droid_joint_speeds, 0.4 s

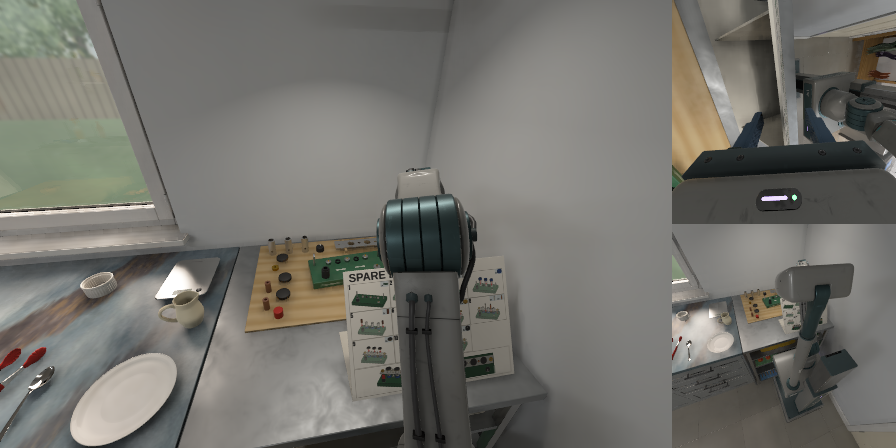R joints -5 26 -31 82 0 103 -117, 461 -153 1144, -49 -1 -87, -87 -1 49, 60. Torso joints 509. Base. Camera 14 137 1547, 87 -13 -48, -14 -99 0

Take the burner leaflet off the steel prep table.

[-0.01, -0.02, 0.00, 0.06, -0.01, -0.04, 0.01, 0.45, 0.000, 0.000, 0.000, 0.000]
